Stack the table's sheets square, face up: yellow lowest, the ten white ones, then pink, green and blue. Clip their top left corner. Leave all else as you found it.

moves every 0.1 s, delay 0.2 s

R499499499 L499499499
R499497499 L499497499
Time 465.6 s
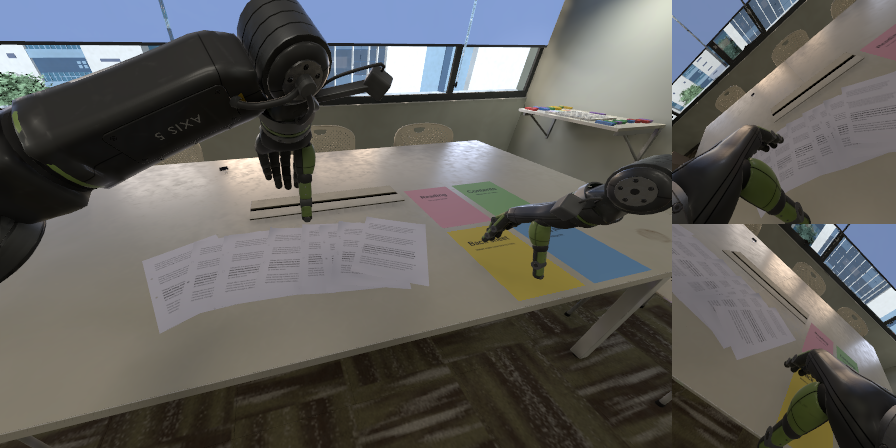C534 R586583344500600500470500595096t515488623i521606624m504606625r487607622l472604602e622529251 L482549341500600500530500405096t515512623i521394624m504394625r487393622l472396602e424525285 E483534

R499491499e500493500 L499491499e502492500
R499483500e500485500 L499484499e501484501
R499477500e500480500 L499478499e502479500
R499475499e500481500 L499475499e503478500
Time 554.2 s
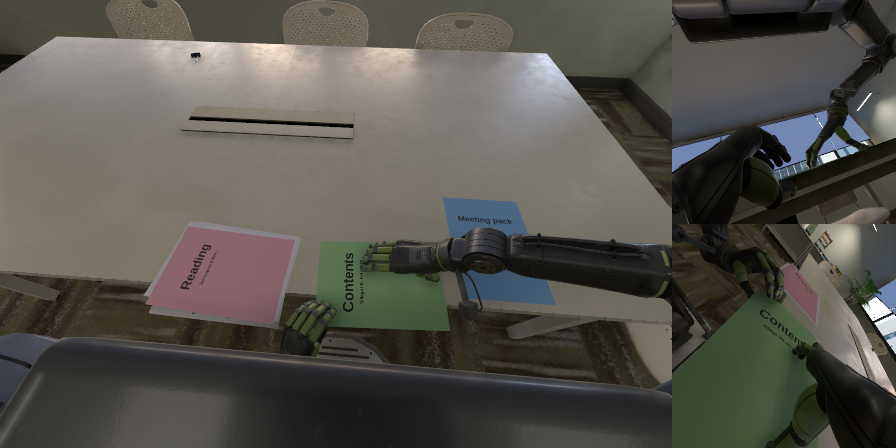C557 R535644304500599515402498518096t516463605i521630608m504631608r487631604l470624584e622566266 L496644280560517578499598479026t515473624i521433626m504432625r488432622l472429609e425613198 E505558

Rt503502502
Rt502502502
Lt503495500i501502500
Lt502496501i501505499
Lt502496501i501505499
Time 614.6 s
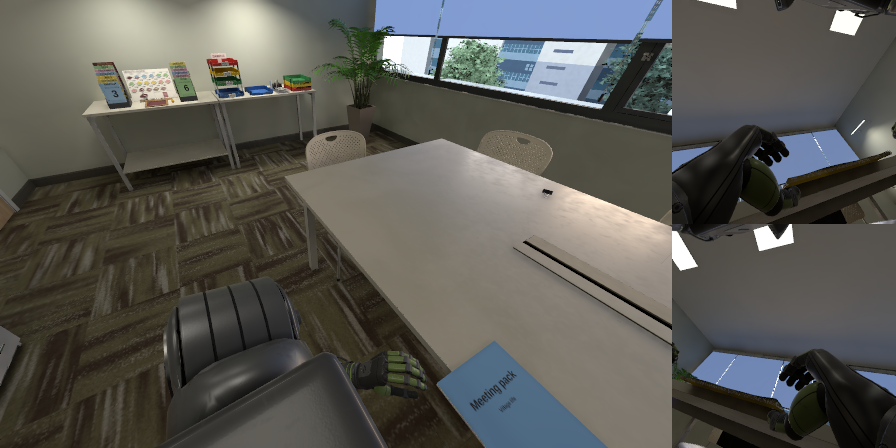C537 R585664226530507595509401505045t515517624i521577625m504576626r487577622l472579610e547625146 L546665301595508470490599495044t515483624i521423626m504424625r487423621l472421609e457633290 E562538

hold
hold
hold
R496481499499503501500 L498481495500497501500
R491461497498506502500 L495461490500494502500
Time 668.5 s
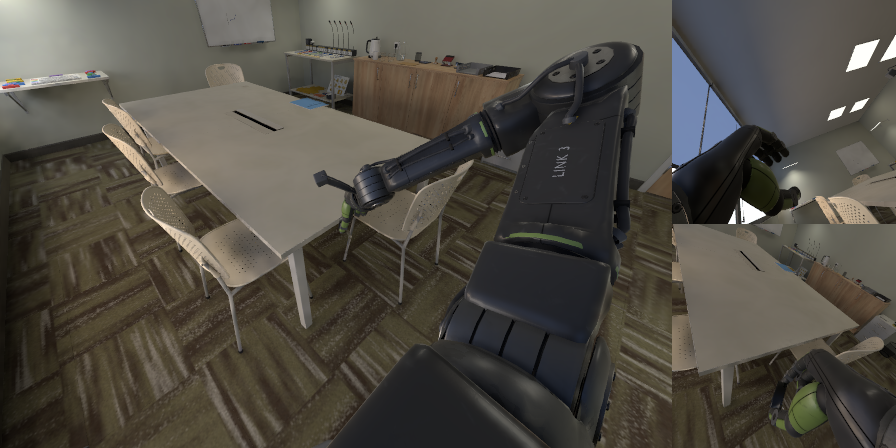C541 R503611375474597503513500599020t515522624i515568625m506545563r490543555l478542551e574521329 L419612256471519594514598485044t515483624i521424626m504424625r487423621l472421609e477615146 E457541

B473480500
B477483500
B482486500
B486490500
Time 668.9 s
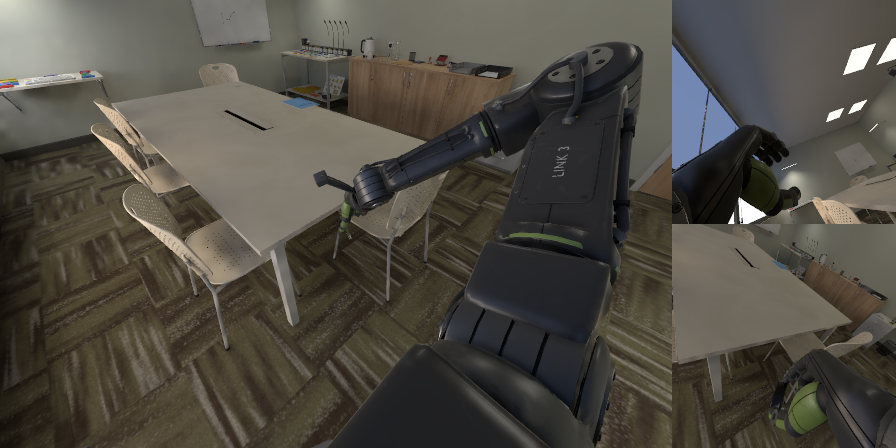C541 R502611375474596503513500599020t516522624i515568626m506545563r490543555l478542551e572521329 L419612256471519594514598485044t515483624i521424626m504424625r487423621l472421609e475615146 E457541

B492494499
B497497500
B499498500
B500497500
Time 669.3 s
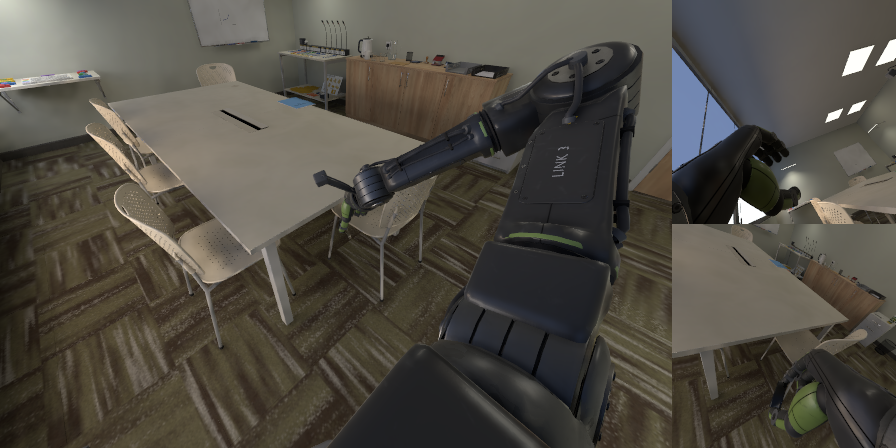C541 R502611376474596503513500599020t516522624i515568626m506545563r490543555l478542551e570521330 L419612257471519594514598485044t515483624i521424626m504424625r487423621l472421609e473615147 E457541

B500494500
B500490500
B499487500
B499484500
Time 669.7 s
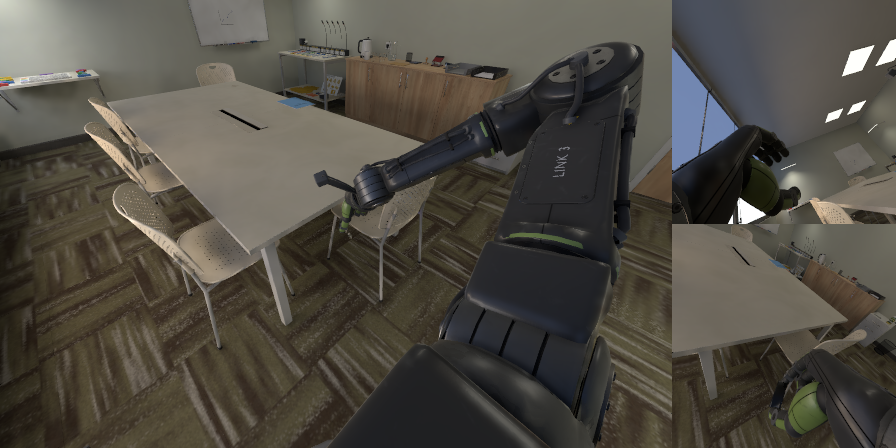C541 R503611376474597503513500599020t516522624i515568626m506545563r490543555l478542551e573521330 L420613257471519594514598485044t515483624i521424626m504424625r487423621l472421609e476615147 E457541

B500481500
B500479500
B499476500
B499474500
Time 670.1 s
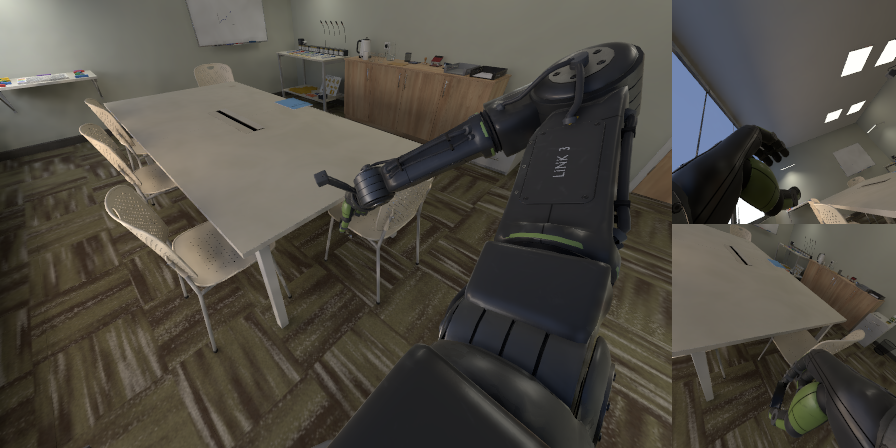C541 R503611376474597503513500599020t516522624i515568626m506545563r490543555l478542551e573521330 L420612257471519594514598485044t515483624i521424626m504424625r487423621l472421609e475615148 E457541

B500471501
B500468501
B499465500
B499463500
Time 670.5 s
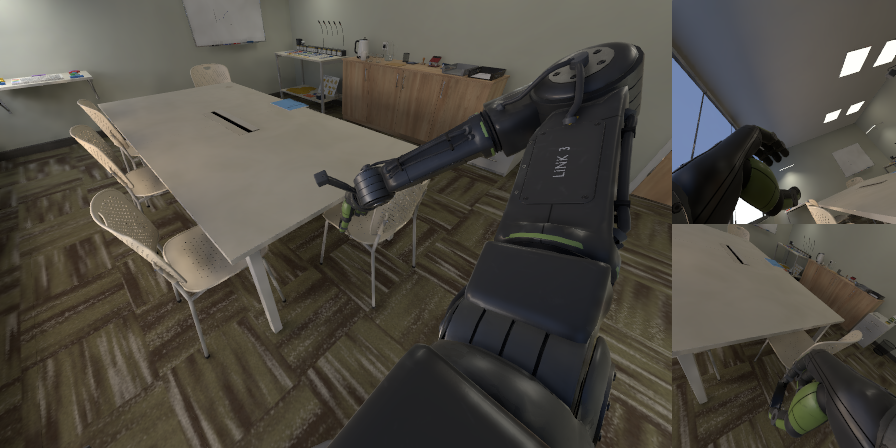C541 R503611376474597503513500599020t516522624i515568626m506545563r490543555l478542551e573521331 L420612257471519594514598485044t515483624i521424626m504424625r487423621l472421609e476615148 E457541

B499461500
B499459500
B499457500
B499454500
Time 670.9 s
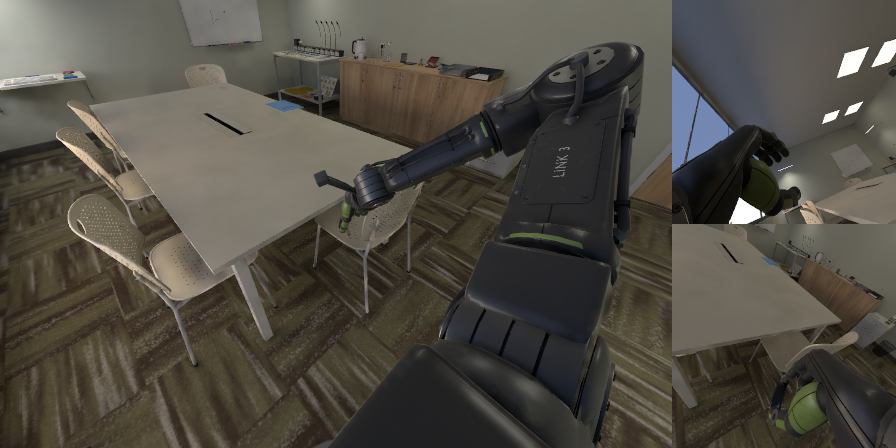C541 R503611376474597503513500599020t516522624i515568626m506545563r490543555l478542551e574521331 L420612257471519594514598485044t515483624i521424626m504424625r487423621l472421609e476615148 E457541

B499452500
B499450501
B499449501
Rt500512497 B499447500
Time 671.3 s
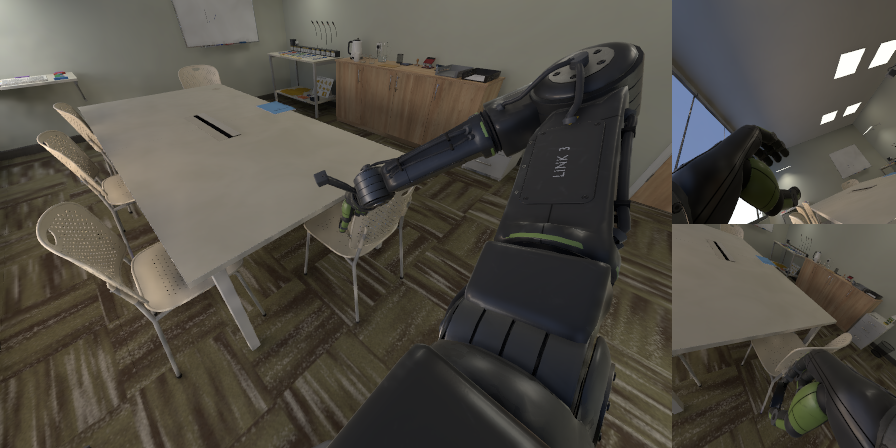C541 R503611376474597503513500599020t516522624i515568626m506545563r490543555l478542551e574521331 L420612257471519594514598485044t515483624i521424626m504424625r487423621l472421609e477615148 E457541

B499444500
B499443500
B498442501
B498441501
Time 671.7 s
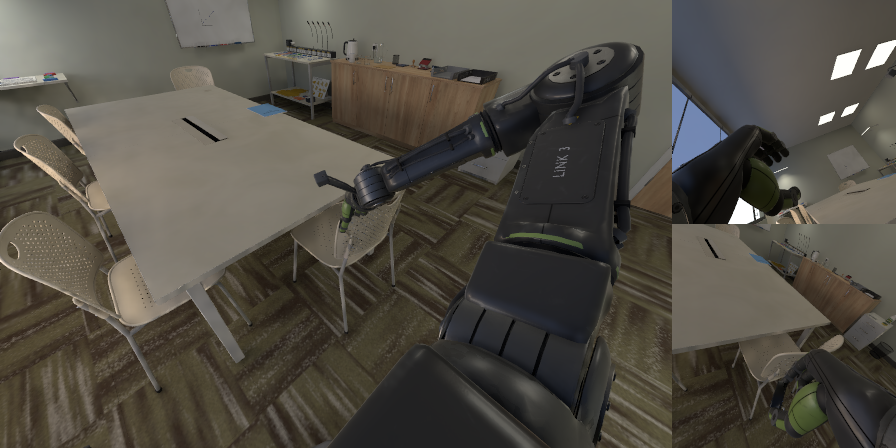C541 R503611376474597503513500599020t515522624i515568626m506545563r490543555l478542551e575521331 L420612257471519594514598485044t515483624i521424626m504424625r487423621l472421609e477615149 E457541

B499440500
B499439500
B499438500
B498437501
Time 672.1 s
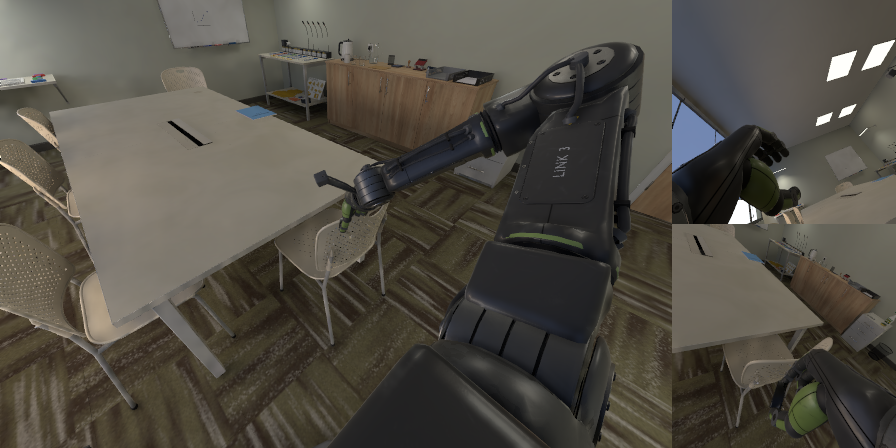C541 R503611376474597503513500599020t515522624i515568626m506545563r490543555l478542551e574521332 L420612257471519594514598485044t515483624i521424626m504424625r487423621l472421609e477615149 E457541

B498436501
B499435500
B499435500
B498434500
